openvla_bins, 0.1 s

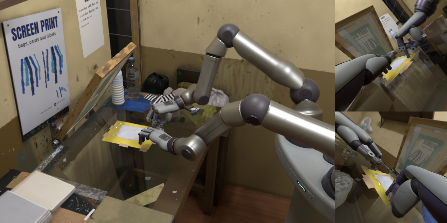R -66 73 1525, -48 82 32, -81 -27 -51, 0, tips 24 49 88, 22 52 137, 5 36 98, -11 31 89. L -64 154 1412, -42 54 72, 60 77 -22, 0, tips 71 -105 87, 27 -98 126, 6 -102 133, -16 -96 127. Camera 895, 0 -84 -54

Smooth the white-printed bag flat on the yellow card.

128 128 128 128 128 128 0 128 128 128 128 128 128 128 128 128 128 128 128 125 123 125 127 131 128 1 128 128 128 128 128 128 128 128 128 128 128 128
